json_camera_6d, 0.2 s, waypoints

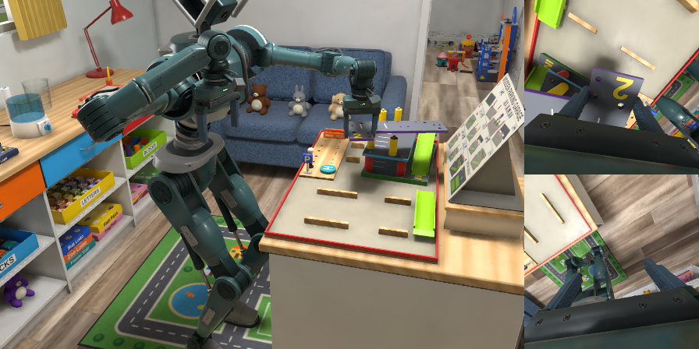R -105 -111 1211, 3 89 46, -58 38 -72, 110. L 310 -130 1548, 3 89 45, -100 2 4, 75. Base. Camera 800, -3 -89 -46
{"right": {"position": [-0.105, -0.111, 1.211], "rotation": [0.814, 0.246, -0.526, -0.580, 0.384, -0.718], "gripper": 0.110}, "left": {"position": [0.310, -0.130, 1.548], "rotation": [-0.026, 0.451, -0.892, -0.999, 0.018, 0.037], "gripper": 0.075}, "base": [0.000, 0.000, 0.000]}

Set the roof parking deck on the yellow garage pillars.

{"right": {"position": [-0.105, -0.112, 1.212], "rotation": [0.815, 0.238, -0.528, -0.578, 0.387, -0.718], "gripper": 0.110}, "left": {"position": [0.320, -0.132, 1.552], "rotation": [0.191, 0.432, -0.882, -0.981, 0.125, -0.151], "gripper": 0.065}, "base": [0.000, 0.000, 0.000]}
